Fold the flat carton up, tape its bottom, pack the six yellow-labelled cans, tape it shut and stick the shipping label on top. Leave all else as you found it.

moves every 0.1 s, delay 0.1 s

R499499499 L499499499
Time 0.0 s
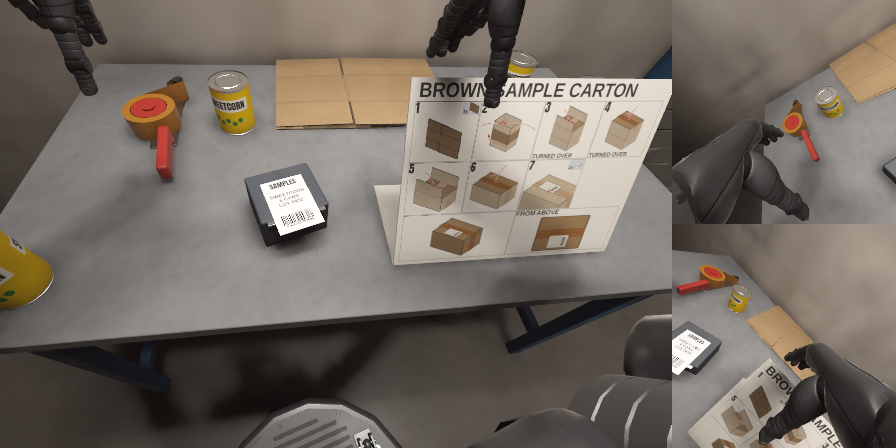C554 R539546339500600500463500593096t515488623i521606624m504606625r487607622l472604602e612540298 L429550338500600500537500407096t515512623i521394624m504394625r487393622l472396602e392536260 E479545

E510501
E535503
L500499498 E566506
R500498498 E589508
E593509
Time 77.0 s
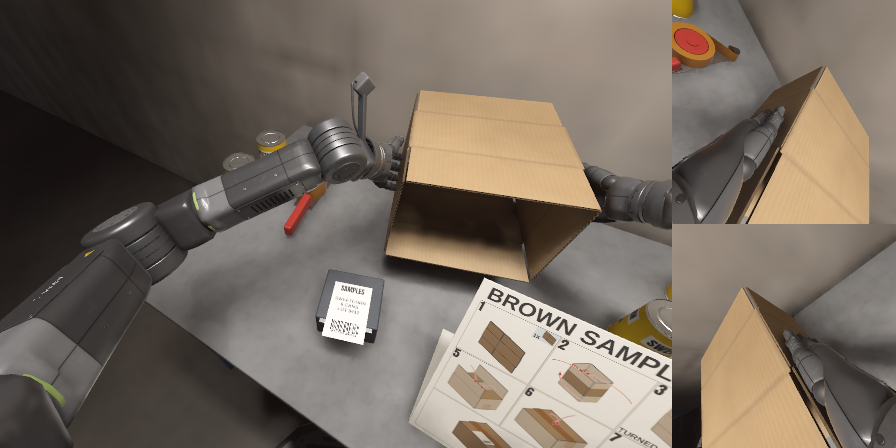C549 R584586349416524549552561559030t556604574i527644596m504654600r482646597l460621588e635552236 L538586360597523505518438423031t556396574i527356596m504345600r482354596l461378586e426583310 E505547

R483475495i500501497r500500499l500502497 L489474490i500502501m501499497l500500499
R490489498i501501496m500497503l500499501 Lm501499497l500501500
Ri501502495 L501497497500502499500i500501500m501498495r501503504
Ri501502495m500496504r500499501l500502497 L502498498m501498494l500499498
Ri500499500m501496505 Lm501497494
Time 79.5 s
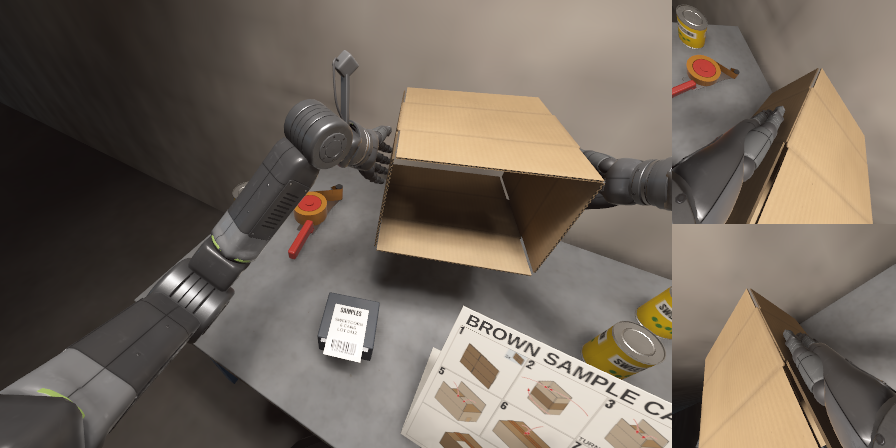C547 R580579352415524547551561561030t556604574i527644596m504654601r483645597l460622587e634562241 L534579362597524507520439424030t556396574i527357598m505346602r483356598l460377585e443603303 E505547

Ri499497503r500500501 Li499501501r502505505 B501505497
Rm501493508r500499501l500499501 L502498497i499503503m499503502r502507506 B501507497
Rm501493508l500503496 Lm499504504r502508507 B501508497
Ri499497504r500500499l500504495 Li500501500m499504504r502504504 B501509497
Rm502494507r501500500l499504494 Li500499499m499505505r502504504 B501509496
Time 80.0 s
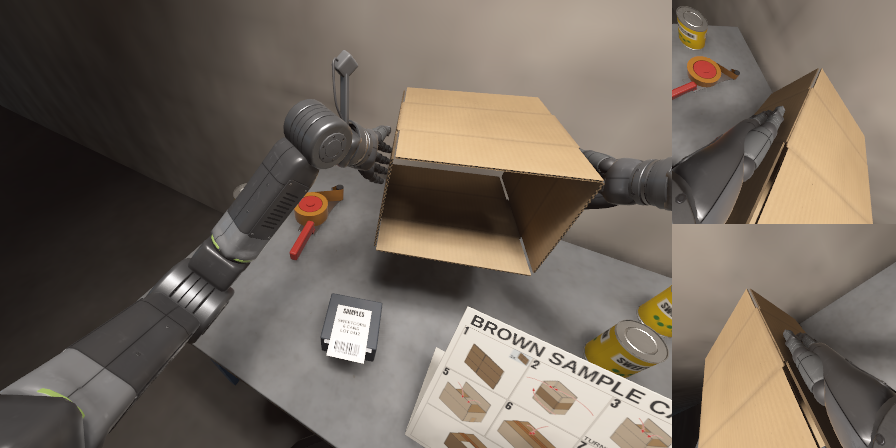C547 R580579352415524547551561560029t556604574i527643596m504653602r482645598l461620589e634562241 L534579363597524507520439424029t556396574i527358599m504347602r483356598l460377585e443603303 E505547

Rr500499500l499503495 Li500499498 B501510496
Rr500500501l500499500 Li500499499r502504504 B501511495
Ri498497503 Lm500505506 B501511495
Lr502504505 B502511495
Rr500500499l499503495 B502511496
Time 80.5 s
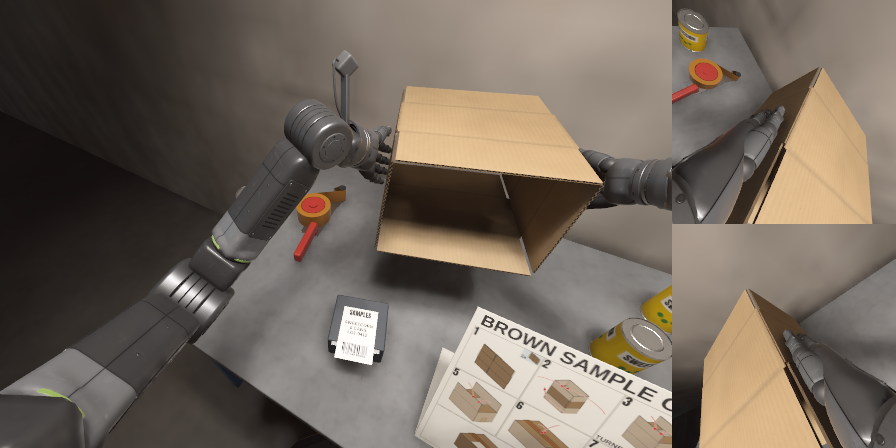C547 R580579352415524547551561560029t556604574i527643597m505653602r482646597l461620589e634562241 L534579363597524507520439424030t556396574i527356596m504347601r482356598l460377585e443603303 E505547

Rm501493506r500499500l499504494 Lm499505506r502504505 B501511496
Rl499504494 B501510496
Rm501495505 B501509496
Ri499498502m501495505r500501498l500502497 B501509496
Rm501494506r500502497l500499501 B501508496
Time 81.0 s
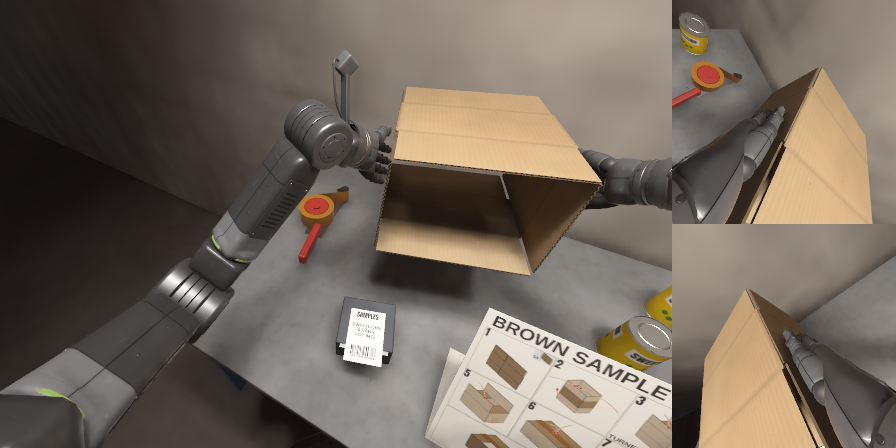C547 R580579352415524547551561560029t556604574i526643597m504652603r482644599l460621587e634562241 L534579363597524507520439424031t556396574i527356596m504346601r483355597l460377585e443603303 E505547

Ri500499502m501495505 Lr501504504 B501507497
Ri500498502m501495506r500502496l499502497 B501505498
Ri500499502r500502496 B501504499
Rm501495506r500502496l499504495
Rr500501496 Lr502504505 B500501499
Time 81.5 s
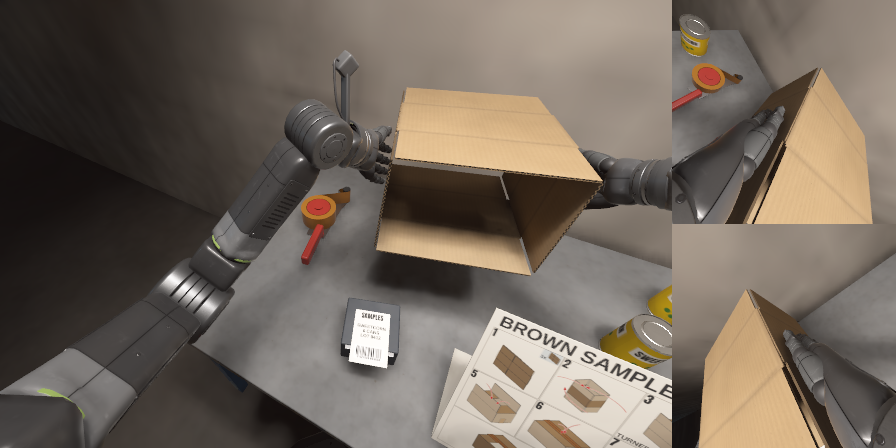C547 R580579352415524547551561560029t556604574i526643597m504653602r483644599l461620589e634562241 L534579363597524507520439424031t556396574i527356596m504346601r482355597l460377585e444603303 E505547

Rm501495505r500501496l500502497 B500501499
Rr499501496l500499501 Lm500505505 B500502499
Ri500498502r499500500 Lr502504504 B500503499
Rm501494506r500498503l500502497 Lm500506506 B500505498
Ri500498501l499503495 B501506497
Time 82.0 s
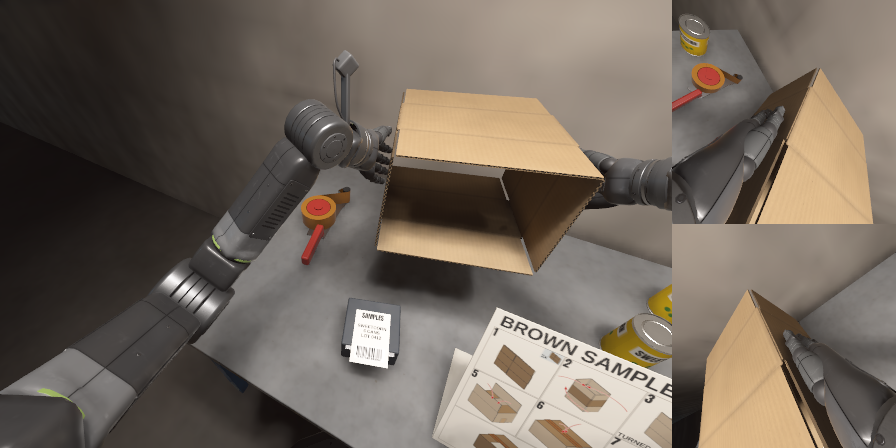C547 R580579352415524547551561561030t556604574i527644597m504653602r482646595l461620589e633562241 L534579362597524507520439424030t556396574i527356596m504346601r482355597l460377585e443603303 E505547

Ri500499500r501499502l499504495 Lm500506506 B501507497
Ri500498502m501494506l499503495 B501508497
Ri500497503r500500501l500499500 B501509496
Rm501494507l500499500 Lm500506507 B501510496
Rm501493508l500499501 Lm500507507 B501511496
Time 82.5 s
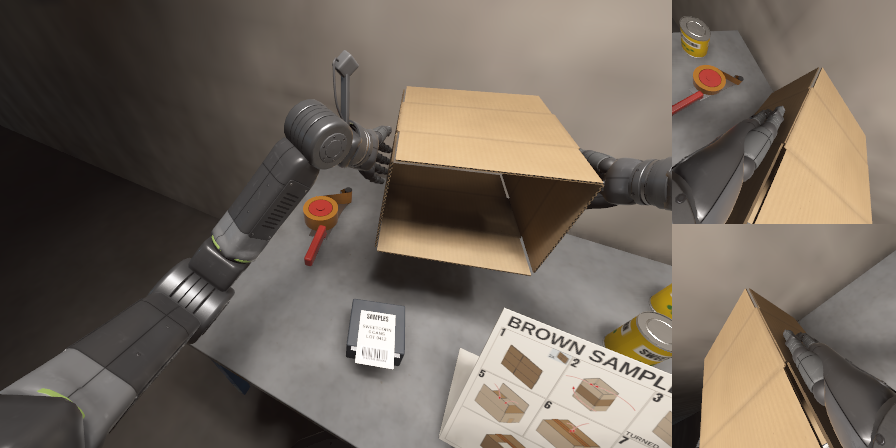C547 R580579352415524547551561561030t556604574i527644596m505654601r482645597l460620589e633562241 L534579363597524507520439424030t556396574i527356596m504347601r482355598l460377585e443603303 E505547

Ri499497504l500503495 Lm500507507 B502511496
Rl499504495 B502511495
Rm500494506l499504494 Lm500507507 B502511495
Ri500498503l499503496 Lm500507508 B501511495
Rl500499500 Lm500506507 B501510495
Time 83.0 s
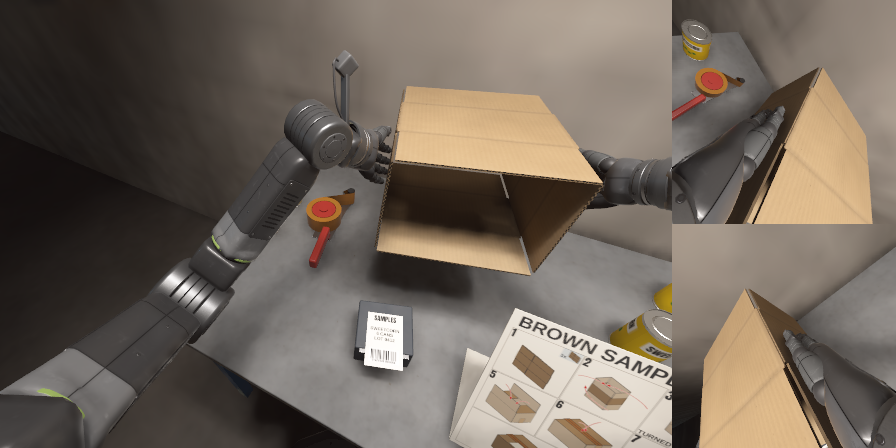C547 R580579352415524547551561560029t556604574i527643597m505653602r482645598l460622587e634562241 L534579363597524507520439424030t556396574i527356597m504347602r483355598l460377585e443603303 E505547

Lm500507508 B501510496
Ri500499501l500499501 Lm500507507 B501509496
Ri500498502l500503496 B501508497
Ri500498501l499504495 B501507497
Rl499504494 Lr501503503 B501506498
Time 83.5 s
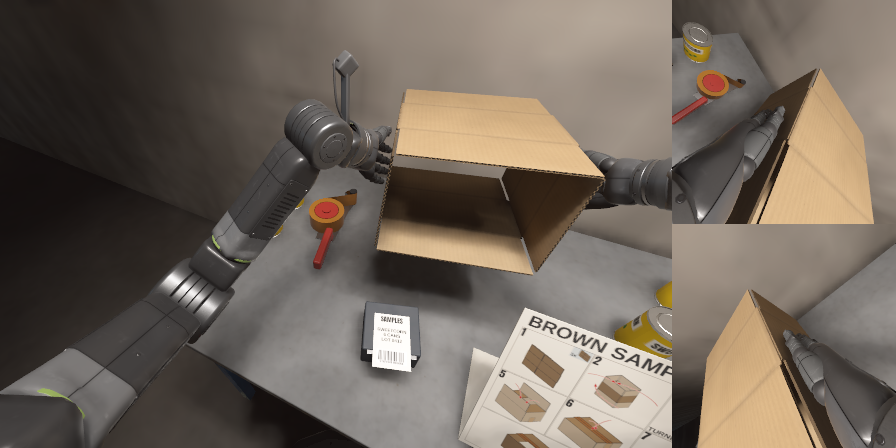C547 R580579352415524547551561560029t556604574i527644597m504653602r482645598l461620589e634562241 L534579363597524507520439424030t556396574i527356597m504347602r483356598l460377585e443603303 E505547

Ri500497502 B501505498
Ri500497504l500499500
Ri499496504m500494507 B500502499
Lr501503504
Ri500497503l499503495 B500502499
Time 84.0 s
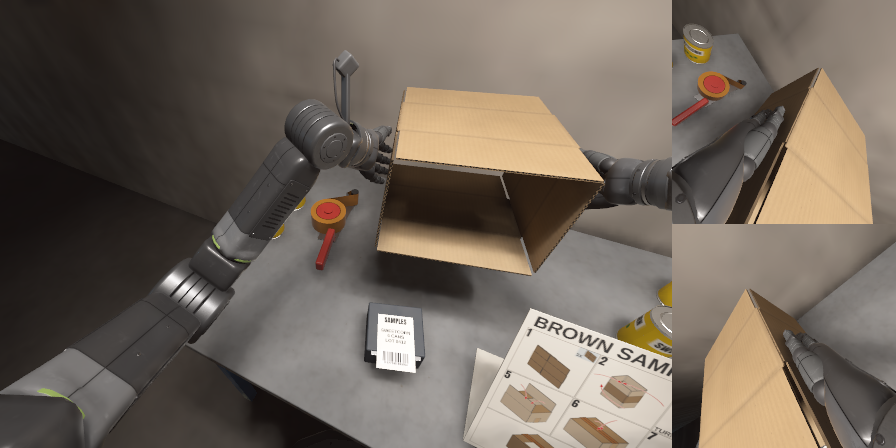C547 R580579352415524547551561560029t556604574i526643597m504653602r482645598l461619589e634562240 L534579362597524507520439424030t556396574i527356597m505347602r483355597l460377585e443603303 E505547

Ri500498502l499504494 Lr501503504 B500502499
Ri500499502l500504494 B501504498
Rl500503496 Lr501503503 B501505498
Ri500498503m500495506l500499500 Lr501502502 B501507497
Ri500497504 Lm500507508 B501508497
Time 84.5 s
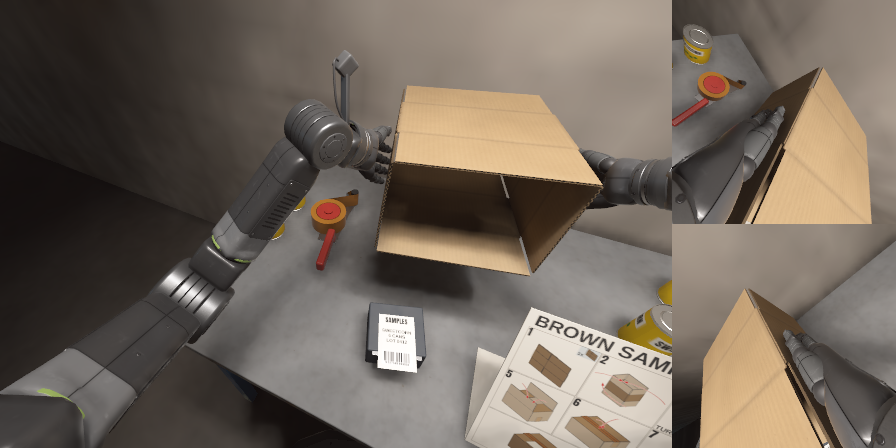C547 R580579352415524547551561560030t556604574i526644596m504654602r482645597l461621587e634562241 L534579363597524507520439424030t556396574i527356597m504347602r482355598l460377585e443603303 E505547

Rm500495505l499502497 Lr501503503 B501509496
Rm501494506 Lm500507508 B501509496
Ri501498503m501495505l499504495 B501510496
Ri501498502m501494506 B501511496
Rl500502497 B502511495
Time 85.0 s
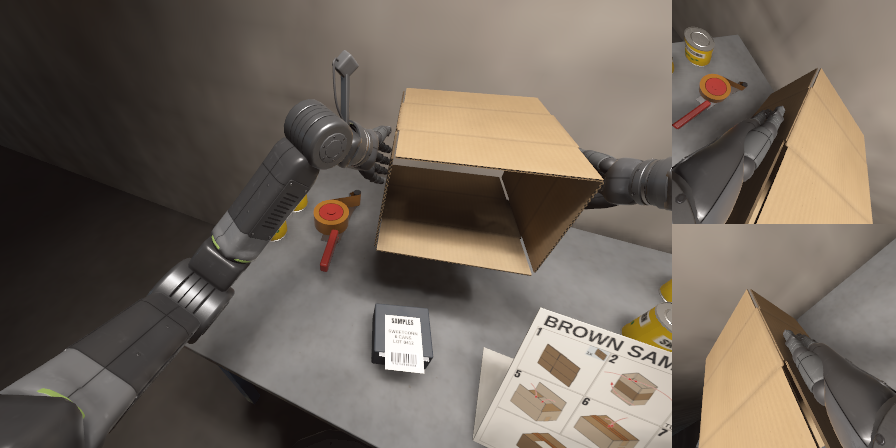C547 R580579352415524547551561561030t556604574i527644597m504654602r482645597l460621588e634562241 L534579363597524507520439424030t556396574i527356597m504346602r482355598l460377585e443603303 E505547

Ri500497503l500499500 B502511495
Lm500506507r501502503 B502511495
Ri500497503l500502497 B501511496
Ri500497503m500494506l499503495 Lm500506506 B501510496
Rl499504495 Lm500507507r501502502 B501509496
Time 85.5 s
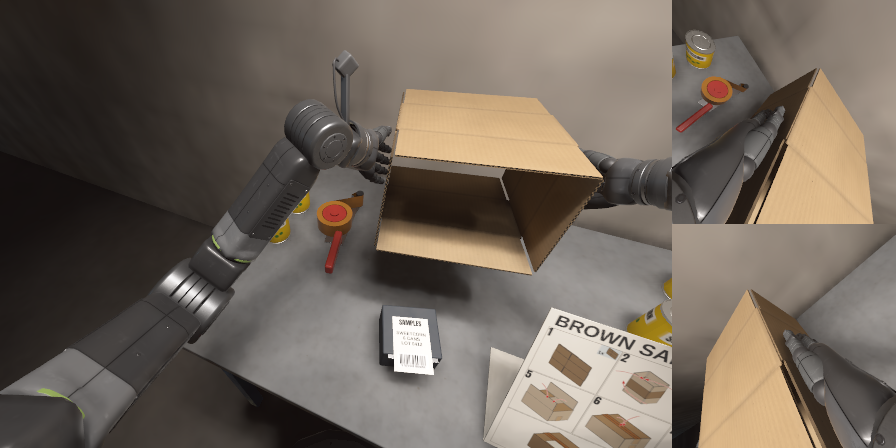C547 R580579352415524547551561560029t556604574i527643597m505653602r482645598l461620589e634562241 L534579363597524507520439424031t556396574i527356596m504346601r482355597l460377585e443603303 E505547

B501508496
Rl500502497 Lm500507508 B501508496
Rl500499500 Lm501508508r501503503 B501507497
B501506498
Rl499502497 Lr501503504 B500504499
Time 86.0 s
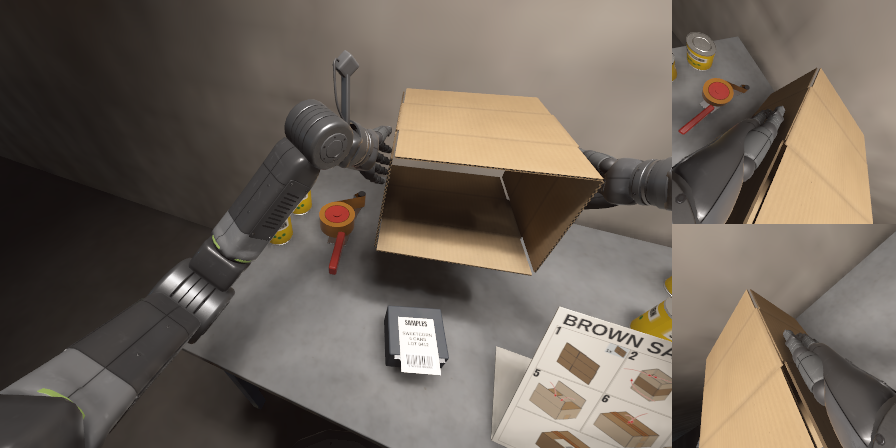C547 R580579352415524547551561561029t556604574i527643597m504653602r482645598l461621588e634562241 L534579362597524507520439424031t556396574i527356596m504346601r482355597l460377585e443603303 E505547

Rl499504495 B500503499
Rm500494507
Lr501502502
Rm500494507l500499500 B500501499
B501503498
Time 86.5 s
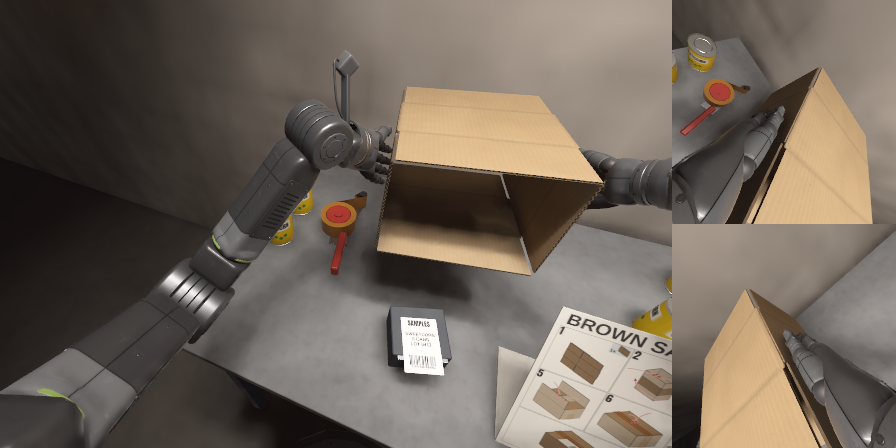C547 R580579352415524547551561561029t556604574i527643597m505653602r482645597l460622587e634562241 L534579362597524507520439424030t556396574i527356596m504347602r482355597l460377585e443603303 E505547

Rm500494506 Lm500508508r501503503 B501506497
Rl500503495 B501507497
Ri500498503l499504494 B501508497
B501509497
Lm500508508 B501510496
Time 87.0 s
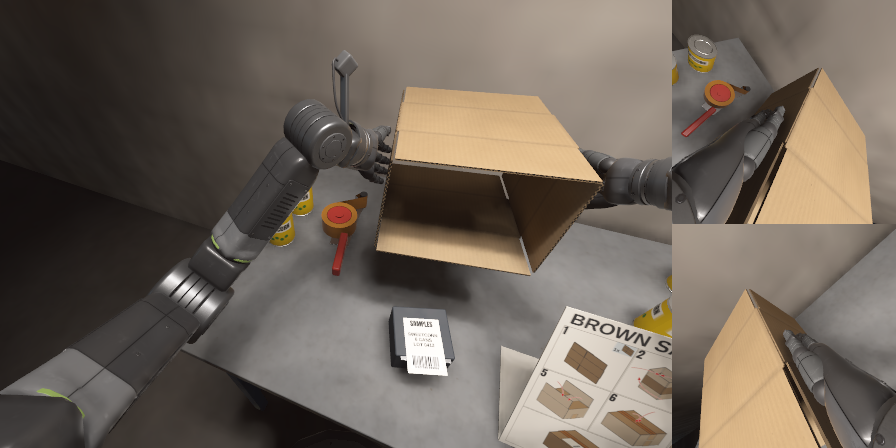C547 R580579352415524547551561560030t556604574i527644597m504653602r482645598l460621588e634562241 L534579363597524507520439424030t556396574i527356596m504347602r482356598l460377585e443603303 E505547

Rl500499500 B501510495
B501511495
Rl500502497 B501511496
Lr501502502 B502511496
Rl499504495 B502510496
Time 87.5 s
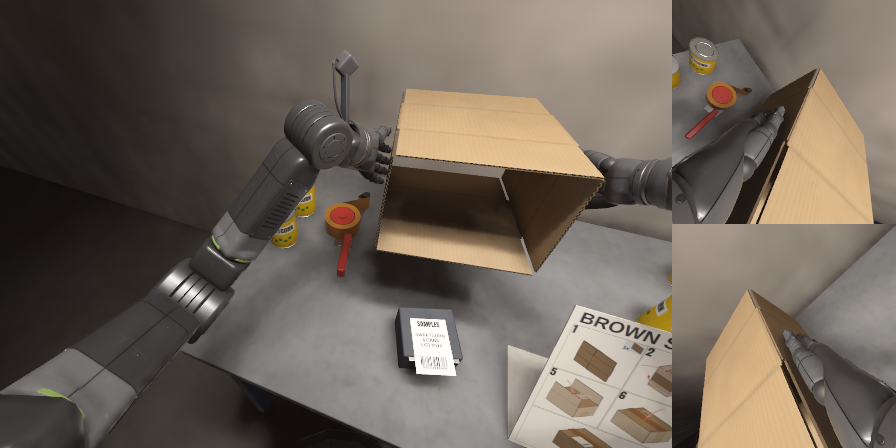C547 R580579352415524547551561560029t556604574i527644597m504653602r482645598l461620589e634562241 L534579363597524507520439424030t556396574i527356596m504347602r482356598l460377585e443603303 E505547

B501509496
Rl500502497 B501508496
Ri499497502l500499500 B501507497
Lm501507509r501502503 B501506497
Ri500498502l499502497 B500505498
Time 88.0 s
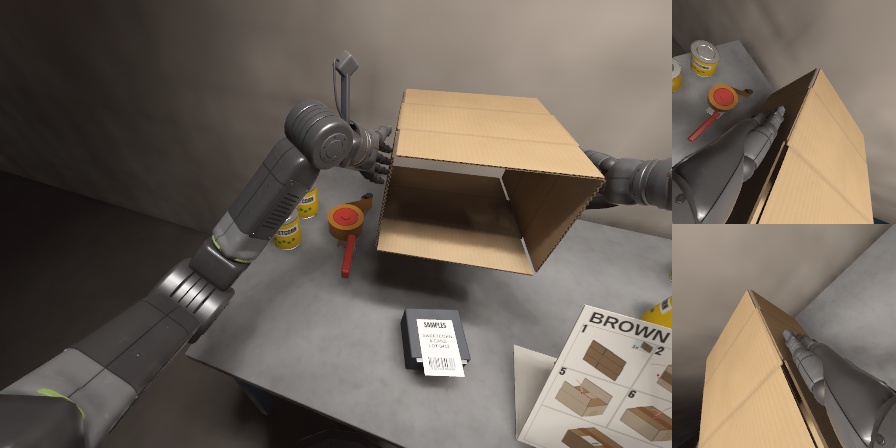C547 R580579352415524547551561560029t556604574i527644597m504653602r482645597l461621588e634562241 L534579362597524507520439424030t556396574i527356597m504347602r482356598l460377585e443603303 E505547

Ri500497502l499503495 Lr501502503
Ri500498502l499504495
Ri500497503l500503495 Lm501507507r501501501 B501501500
Rl500502497 B501502499
Rl500499501 B501504498
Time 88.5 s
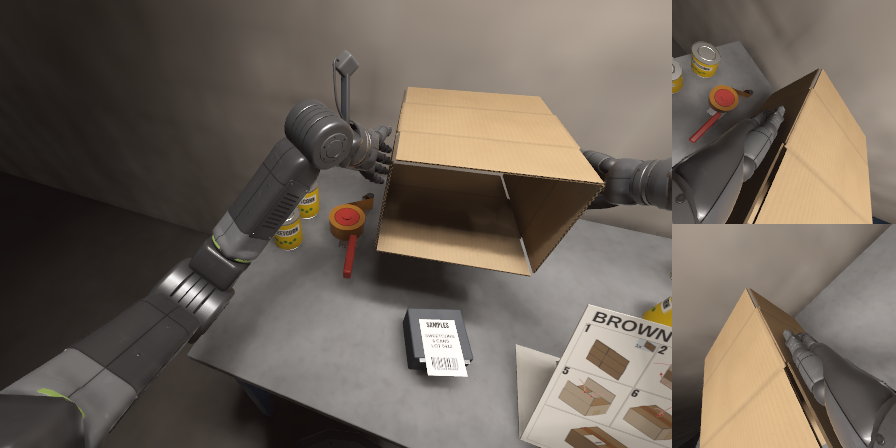C547 R580579352415524547551561560030t556604574i526644596m504654601r482645597l460621587e634562241 L534579363597524507521439424030t556396574i527356597m504348603r483356598l460377585e443603303 E505547

Lr500501501 B500505498
Ri500497504l499502497 Lm501505505 B500506498
Rl499503495 B501507497
Ri501497504m501494507l499504495 Lm500505504 B501508496
Lm501505504r499500500 B501509496
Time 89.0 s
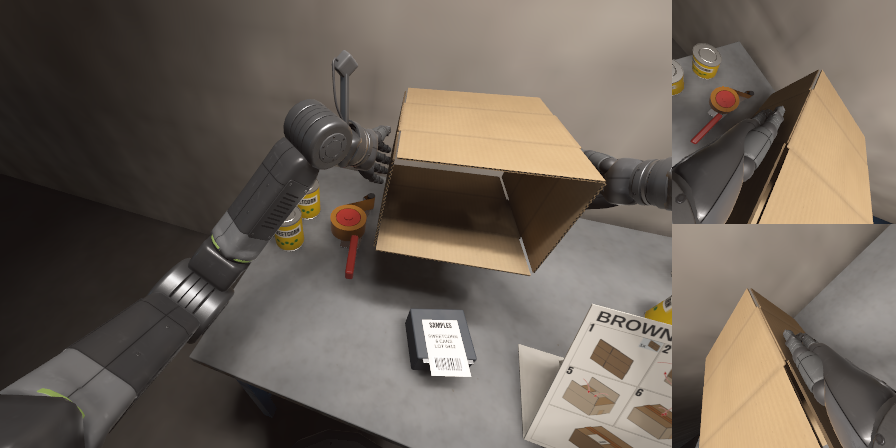C547 R580579352415524547551561560030t556604574i526644596m504654601r482645597l460620588e634562241 L534579363597524507521439424029t556396574i527356597m504348604r483356599l460377585e443603303 E505547

Rl500502497 Lm501505503 B501510496
Rl500499500 Lm501504503 B502511495
Lm501504502 B502511495
Rl500499500 Lr500501501 B501511496
Rm500495506l499503496 Lm501504503 B501511496
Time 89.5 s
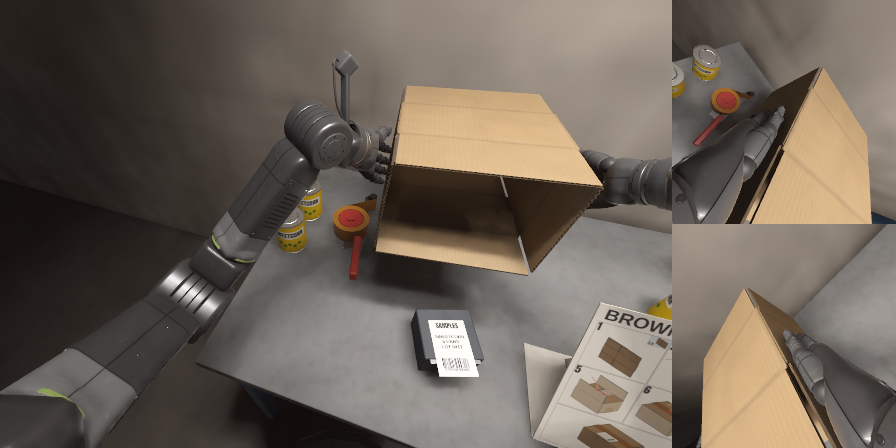C547 R580579352415524547551561561029t556604574i527643597m505653602r482645598l461620589e634562241 L534579362597524507520439424031t556396574i527356596m504346600r482354596l460377585e443603303 E505547

Rm500495505l499504494 Lm501506505r500503502 B501511495
Li500501501m501506506 B502510495
Rm499496504 Lm501506507r501503503 B501510496
Rm499495505l500499500 Li500501502r501505505 B501509496
Ri500498503 Lm502506507 B501508497
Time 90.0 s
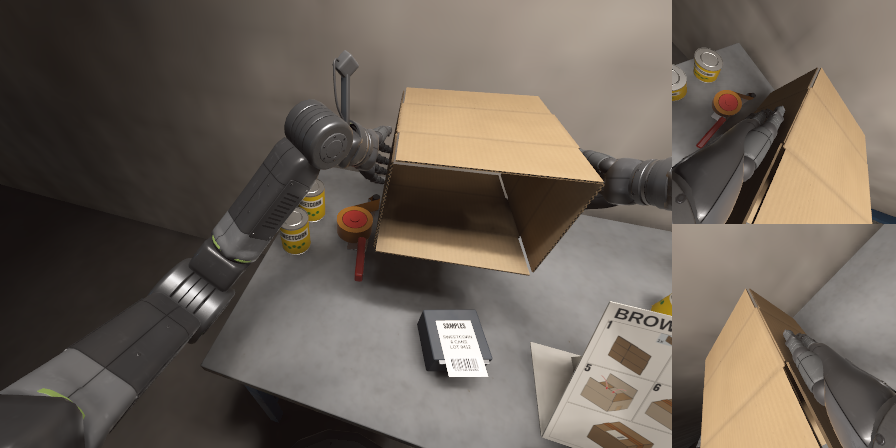C547 R580579352415524547551561561029t556604574i527643597m505653602r482645598l460621587e634562240 L534579362597523507520439424030t556396574i527356596m504346600r482354596l460377585e443603303 E505547

Rl500502497 Li500502502m502506508r501505506 B501507497
Li500503503m502503504r501504505 B501506498
Ri500498502l499504495 Lm501504505 B501504498
Ri500497503 Li500501500m501507508 B501503499
Rm500494506 Lm501506507
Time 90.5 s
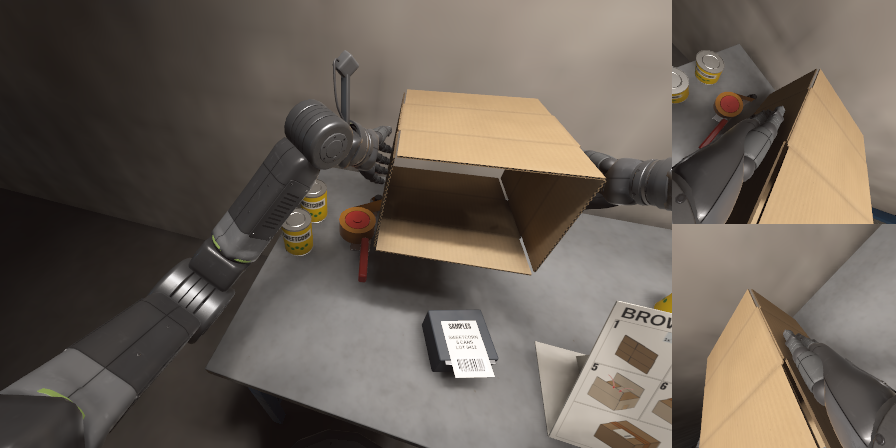C547 R580579352415524547551561561030t556604574i527644596m504654602r482645598l460621588e634562241 L534579362597524507520439424030t556396574i527357598m504346601r483355597l460377585e444603303 E505547

Ri500498502l500499501 Lm501507508r500504505
Ri500497503l500499501 Li500499500m501506507 B500502499
Lr500503504 B500505497
Rl500503495 Lr500502503 B501508496
Ri500497503 Lm501506506 B501509496
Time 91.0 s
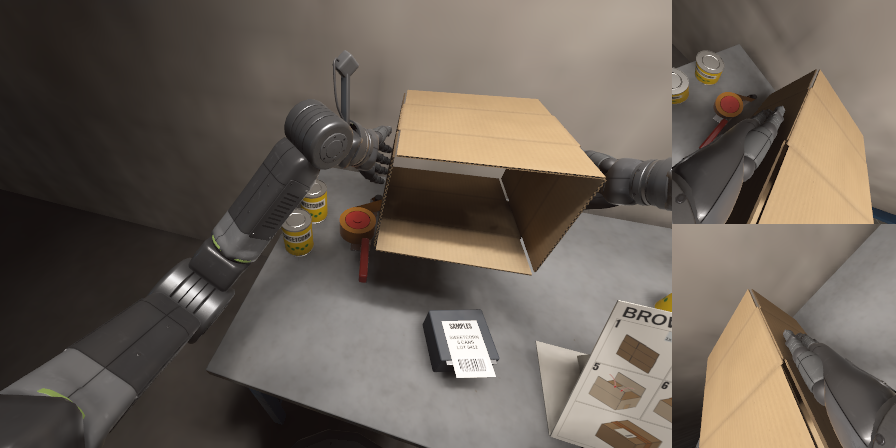C547 R580579352415524547551561560029t556604574i527644597m504653602r482645598l460619589e633562241 L534579362597524507520439424030t556396574i527356597m504346602r483355597l460377585e442603303 E505547

Rl500504494 B501510496
Rl499503496 Lr500502503 B501510496
Ri500497504l499502497 Lm501507507r500503503 B501509497
Ri500496504m501494507l500499501 Li500501501 B501506497
Ri500497504 Li500500499r500504504 B501504498
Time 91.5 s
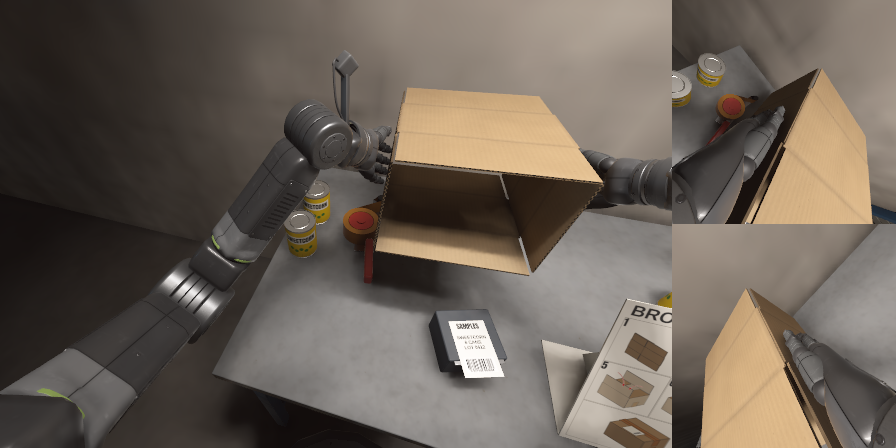C547 R580579352415524547551561561029t556604574i527644596m504653602r482645598l461621587e634562241 L534579362597524507520439424030t556396574i527356597m504346602r482355598l460377585e444603303 E505547

Rl500502497 Li500500499r500502502
Rm500494506l499503495
Lr500501501
Ri500497503l499503495 Lr501501500
Rl499502497 Lm502505506r501501500
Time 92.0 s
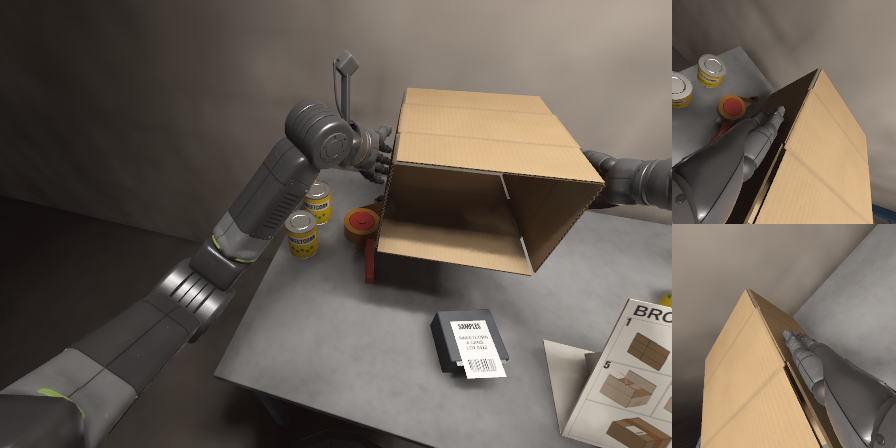C547 R580579352415524547551561560030t556604574i527644597m505653602r482645597l461621588e634562241 L534579362597524507521439424029t556396574i527357597m504348603r482356599l460377585e443603303 E505547

Rl500499501 Lr501501499
Rl500499501 Lm502505505
Ri500497503l500502497 Lm501505505r500500498
Rl499504495 Lr500502500
Rl499504494 Li500501501m501506507r499499498
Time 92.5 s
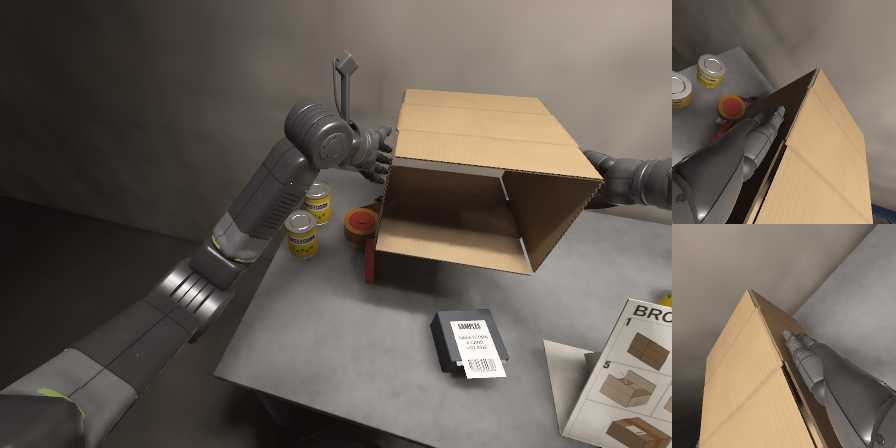C547 R580579352415524547551561560029t556604574i527643597m504653602r482645598l461619590e634562241 L534579363597524507520439424030t556396574i527357596m505346601r483355596l460377585e443603303 E505547

Li500501502r499499497
Rl500499500 Lm501507508r500502502
Lr500500501
Lm500507508r500498500
Rm501495506l499504495 Li500501501m500508508r500501503
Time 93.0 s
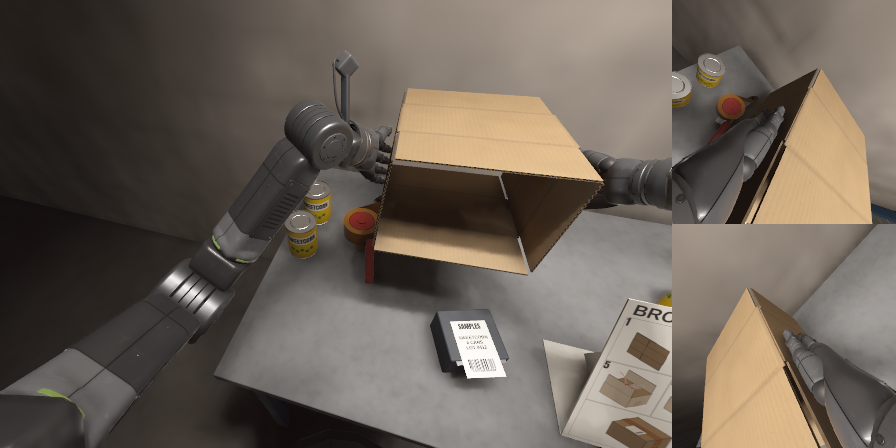C547 R580579352415524547551561561029t556604574i527643597m504653602r482645598l461619590e634562241 L534579362597523507520439424031t556396574i527356597m505345600r482354594l460377585e443603303 E505547

Rl499505494 Lr500501503
Ri500497504l499505494 Lr500501502l500500501
Rm500495505l500503496 Lm501509509r500502503
Rm500496505l500499500 Lm501509510r500502502
R485500494497497502500 L494499491497502499500l499500500e491499501
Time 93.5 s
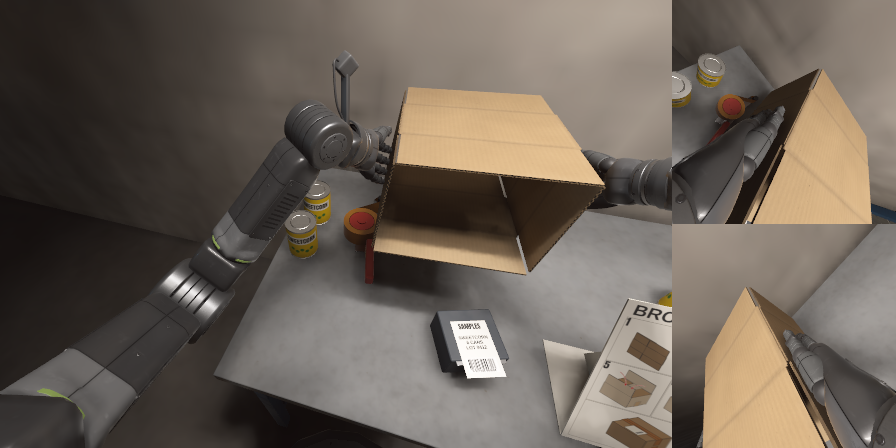C547 R580579352415524547551561561030t556604574i527644597m505653602r482645598l460622587e634562241 L534579362597523507520439424030t556396574i527357597m504346601r482353596l460377585e443603303 E505547

R467504485490495504500i500497503m500496505l500499501 L476502479490501500500m501509510r501502502l499499498e468494503
R449506477484493506500m500492508l499503495 L460506468483499501500r501503503e452493501
R440507474482492506500m500495505l499504494 L452508463480499501500m501510510r501503504e454497496
R438508474481492506500i500496504m500492508l499504494 L451509463480499500500l501500500
R440510475481491506500i500496505m500495505 L453510464480499500500r501504504l500499499
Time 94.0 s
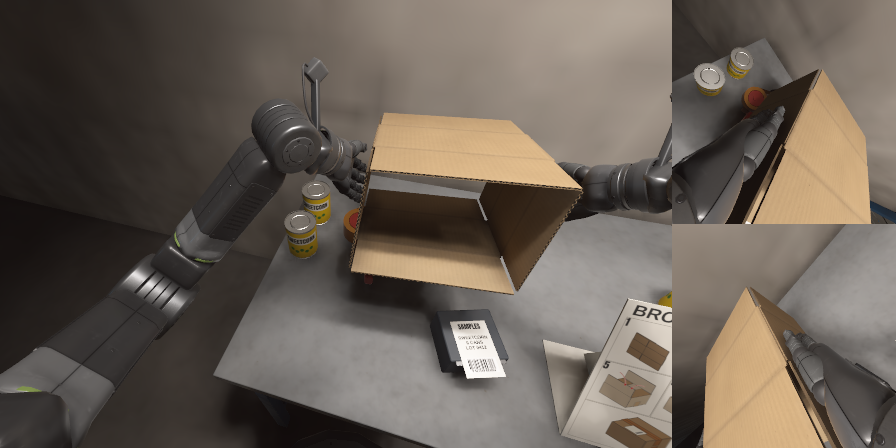C547 R564582344412529537545575549030t556604574i527645595m505654601r482645597l460621588e633564248 L518583352596528506526425440030t556396574i527357597m504346601r482354596l460378586e425601302 E505547

R441511476480491506500i500495506m500495505l500499500 L454511465480499500500m501511510
R443511477480492506500m500494506 L456511467480499500500m500511511r500504505
R446511480480493505500m500493507l500502497 L458511471479499499500l500498497
R452510485480493505500 L464511477479500499500e469498486
R460510491479494505500i500494506m500493507l500503495 L472510485479500498500i500501501r500505506e471491491
